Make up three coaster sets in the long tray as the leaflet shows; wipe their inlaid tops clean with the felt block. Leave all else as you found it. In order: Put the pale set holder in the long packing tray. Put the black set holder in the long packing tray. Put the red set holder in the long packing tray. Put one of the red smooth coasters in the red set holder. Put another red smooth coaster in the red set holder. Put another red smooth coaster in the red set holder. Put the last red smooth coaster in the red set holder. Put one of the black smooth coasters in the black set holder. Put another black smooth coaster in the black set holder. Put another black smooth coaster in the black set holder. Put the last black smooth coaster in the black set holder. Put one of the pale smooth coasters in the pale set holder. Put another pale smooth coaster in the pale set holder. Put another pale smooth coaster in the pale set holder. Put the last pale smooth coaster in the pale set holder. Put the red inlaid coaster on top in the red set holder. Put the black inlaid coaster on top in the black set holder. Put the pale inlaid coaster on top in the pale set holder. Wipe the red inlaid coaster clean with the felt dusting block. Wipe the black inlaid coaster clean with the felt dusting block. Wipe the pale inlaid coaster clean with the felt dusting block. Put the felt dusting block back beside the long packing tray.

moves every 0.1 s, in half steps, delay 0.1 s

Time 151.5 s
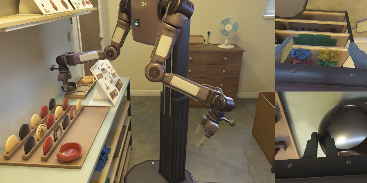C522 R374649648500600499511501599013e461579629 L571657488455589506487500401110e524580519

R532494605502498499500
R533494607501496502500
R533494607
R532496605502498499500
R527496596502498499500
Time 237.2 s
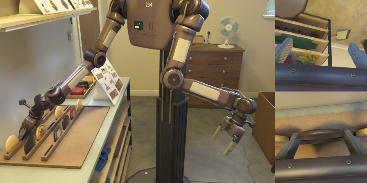C522 R353660515443582505509500600086e446571561 L593657476455589494512500401110e540580493

hold
hold
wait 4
R503496503
hold
R503496503
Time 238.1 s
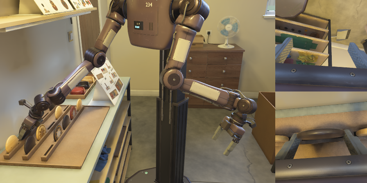C522 R354660515443582505509500600086e446571561 L593657476455589494512500401110e540580493

hold
hold
R502484502
R502466502
R503440503
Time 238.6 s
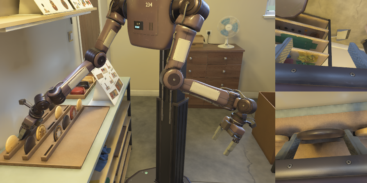C522 R354659515443582505509500600086e447572562 L593657476455589494512500401110e540580493

R501416504
R500406502
R502412502
R500434500
R500460500
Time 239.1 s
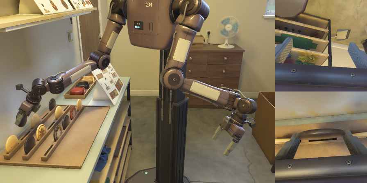C522 R354638515443582505509500600086e450577570 L593657476455589494512500401110e540580493

R500480500
hold
hold
hold
B497498500
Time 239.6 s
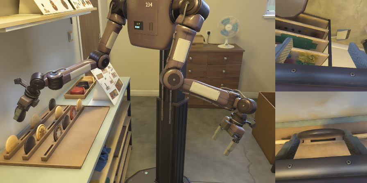C522 R354633515443582505509500600086e449577571 L593657476455589494512500401110e540580493

B488491500
B476481501
B465472501
B459467501
B456466501
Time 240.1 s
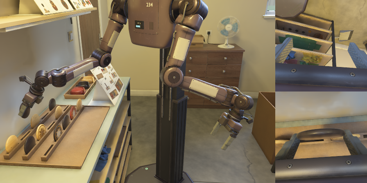C522 R355632529443582505509500600086e451577584 L595657490455589495513500401110e541580505

B459468501
B466474501
B477482501
B489492501
hold
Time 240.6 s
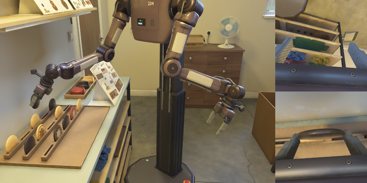C522 R357632553443582504508501600086e452577608 L597656515455589494513500401110e543580531

hold
hold
hold
hold
R502496510
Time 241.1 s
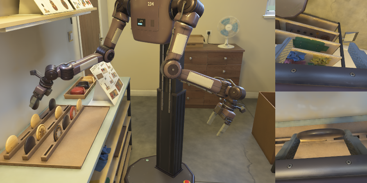C522 R357633551443582505508500600086e452577608 L597657513455589494513500401110e543580531

hold
hold
hold
R505498513502496498500
R509498533503492495500
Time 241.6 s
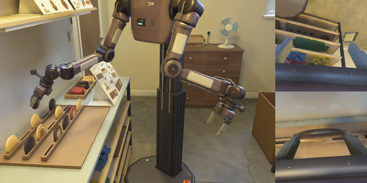C522 R357633552443582505508500600086e452577609 L597657514455589494513500401110e543580531

R513500561507484492500
R518502582512478487500
R519502598513474485500
R523502606515470482500
R524502609515470482500
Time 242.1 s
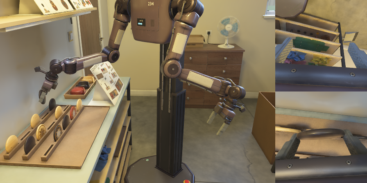C522 R361633572452588502488491599086e459581622 L597657514455589494513500401110e544580531

R524502609515470482500
R526504609515470482500
R526504609515470482500
R524508609515470482500
R524510609515470482500
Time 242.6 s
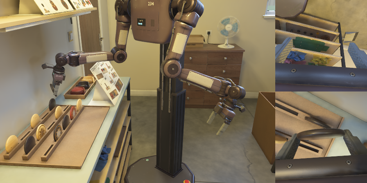C522 R368634602467594503457482589086e470584632 L597657514455589494513500401110e543580531

R524514609515470482500
R524516611517470482500
R524516609517470482500
R524514609515470482500
R524514609515470482500
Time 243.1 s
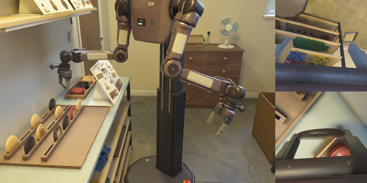C522 R374639633481598509430480569086e474584635 L597657514455589494513500401110e543580531

R524516609515472482500
R524516611515472484500
R524516611515470484500
R524514609515470482500
R522514610515470482500
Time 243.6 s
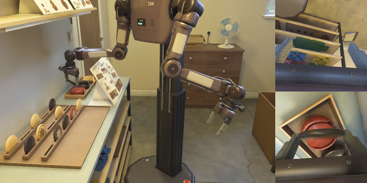C522 R380644663493598520411485543086e472582644 L597657514455589494513500401110e543580531

R522514610515470482500
R524514609515470484500
R522512602515472484500
R520510590514476487500
R514506564508482490500
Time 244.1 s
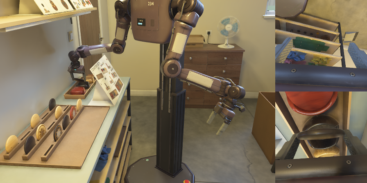C522 R385648693502595532401497515086e468575660 L597657514455589494513500401110e543580531

R510502539505490495500
R506498517503496497500
R505498503
hold
hold
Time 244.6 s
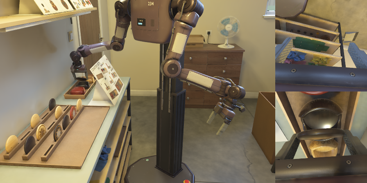C522 R386649700503593536400500508086e466571665 L597657514455589494513500401110e543580531

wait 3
R502498498
hold
R504498499
hold
hold
R503508512
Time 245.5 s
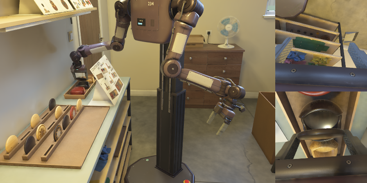C522 R386649700503593536400500508086e466572665 L597657514455589494513500401110e543580531

R503522522
R504542526500498502500
R505558523
R504556518
R502544508
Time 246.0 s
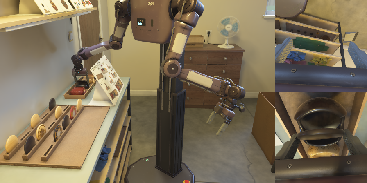C522 R387658705503593536400500507086e463569667 L597657514455589494513500401110e543580531

R503526503
R507516503500500500510
R505510503498500500509
hold
R504502501
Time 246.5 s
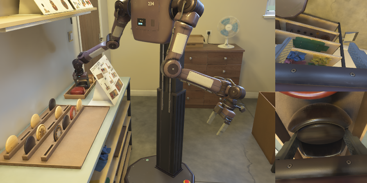C522 R386665706502593536400500507086e458568666 L597657514455589494513500401110e543580531

hold
hold
hold
hold
R504480499
R503458495500500500506
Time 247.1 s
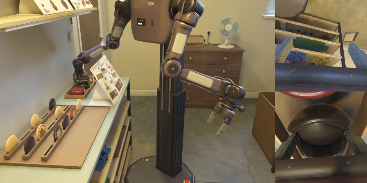C522 R386666707502593536400499507096e458568666 L597657514455589494513500401110e543580531

R493436475497504503500
R483430450493512506500e524522480
R471448424492518510500
R465474403490520512500
R460482392489522515500
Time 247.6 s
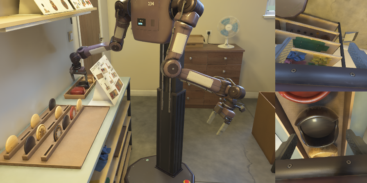C522 R383652697501595532401496515096e464572663 L597657514455589494513500401110e543580531

R464484391487524515500
R470482392487524515500
R474480391487524515500
R479480392487524515500
R480480392485524518500
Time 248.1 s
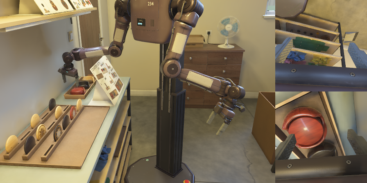C522 R373647666493597521409485538102e464579649 L597657514455589494513500401110e543580531

R486478390485524518500
R490476390487526515500
R494476389487526515500
R499480390485524518500
R505486390485526518500
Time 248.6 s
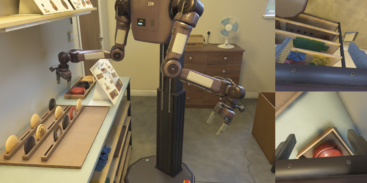C522 R369641636482598512423479561102e468583638 L597657514455589494513500401110e543580531

R509492392485526518500
R515496392485526518500
R522498393485526518500
R530500395485526516500
R535500396485526516500
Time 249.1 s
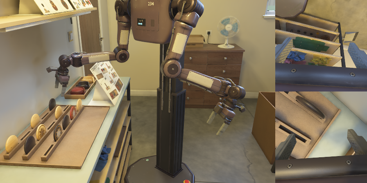C522 R373640605468595505445478581102e475584636 L597657514455589494513500401110e543580531

R537502398487524517500
R542502401487524517500
R546502402485524516500e481498496
R551502403485524516500e474498483
R555504406487524515500e467498472
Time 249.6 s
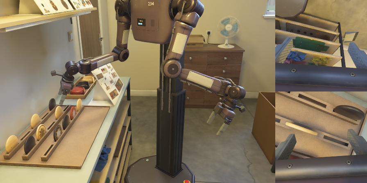C522 R383640577455589502470483594102e472584638 L597657514455589494513500401110e543580531

R560504409487524517500e466498458
R563504413487524515500e474498444
R566504416487524515500e484500428
R570504417489522515500
R569502424488522513500
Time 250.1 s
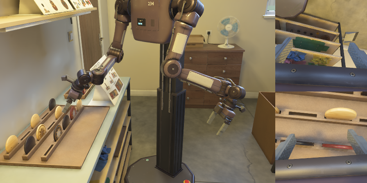C522 R400642552442582503495493600102e465583625 L597657514455589494513500401110e543580531

R553500441490518510500
R537500461493510508500
R519500482
R505500497500502500500
hold
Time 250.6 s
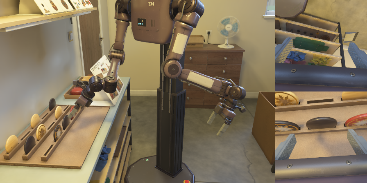C522 R413642537436576505508500600102e469583609 L597657514455589494513500401110e543580531

hold
hold
hold
R499500504
hold
R499500504
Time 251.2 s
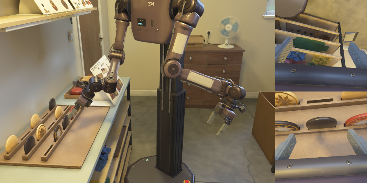C522 R412642538436577506509499600102e469582608 L597657514455589494513500401110e543580531

hold
hold
R495510503
R485524505
R473544506
R462560506498500500500
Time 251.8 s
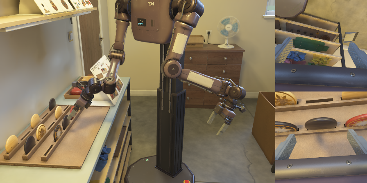C522 R411645538436577506509499600102e470583608 L597657514455589494513500401110e543580531

R460560507
R466548505
R479530505
R490514502500500500460
R497506503500500500460
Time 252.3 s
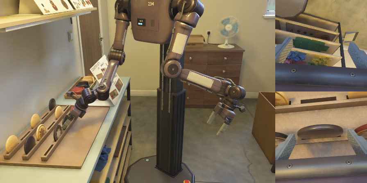C522 R402659539436576506509500600102e470582605 L597657514455589494513500401110e543580531

R498502502498498500460
hold
R498498502500500500460
R498498502500500500490
R500498502500500500490
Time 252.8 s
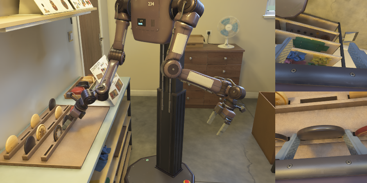C522 R401660539436576506509500600086e469582605 L597657514455589494513500401110e543580531

R500498502500500500490
R500498502
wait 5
R498498502
hold
hold
R500484502
R500466502
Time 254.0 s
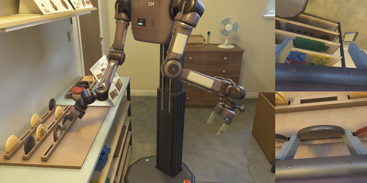C522 R401660539436577506509500600086e469582605 L597657514455589494513500401110e543580531

R498440502e484500520
R497416505e475500524
R494404518503498497500e468498532
R487408536507492492500e460496541
R475436563510484488500e463498567
